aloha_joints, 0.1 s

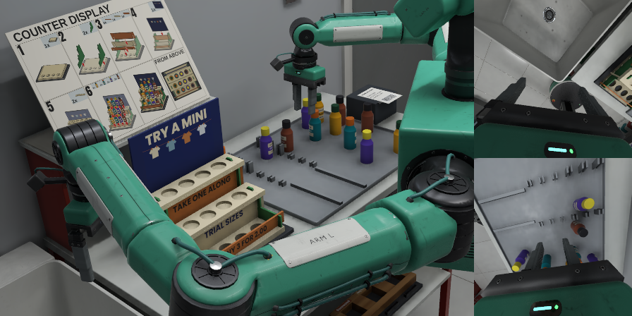R joints 105 85 -101 108 94 -90 -40, 478 -516 162, 2 5 -100, 88 -47 -1, 40. L joints 98 53 -84 92 -85 103 -140, 617 343 259, 0 0 -100, 0 -100 0, 110. Torso joints 636. Base. Camera 35 1181 939, 32 -83 -46, -94 -32 -8
[1.716, 0.927, -1.459, 1.603, -1.475, 1.795, -2.450, 1.00, 1.825, 1.491, -1.770, 1.881, 1.645, -1.579, -0.690, 0.36, 0.636, 0.000, 0.000, 0.000]

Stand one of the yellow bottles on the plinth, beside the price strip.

[1.716, 0.926, -1.459, 1.603, -1.476, 1.795, -2.450, 1.00, 1.798, 1.562, -1.747, 1.793, 1.608, -1.610, -1.073, 0.39, 0.636, 0.000, 0.000, 0.000]
